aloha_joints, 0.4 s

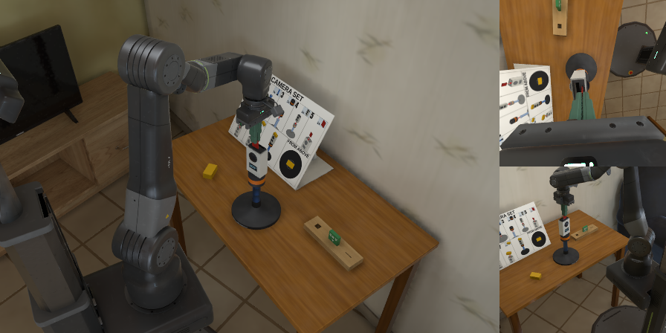R joints -34 23 86 0 71 107, 469 197 324, 0 0 -100, -96 -29 0, 1. Torso joints 440. Base. Camera -45 -709 1165, 35 65 -68, 88 -48 0
[-0.592, 0.408, 1.501, 0.001, 1.232, 1.868, 0.01, 0.440, 0.000, 0.000, 0.000]

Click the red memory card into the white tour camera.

[-0.593, 0.414, 1.510, 0.001, 1.216, 1.869, 0.00, 0.440, 0.000, 0.000, 0.000]
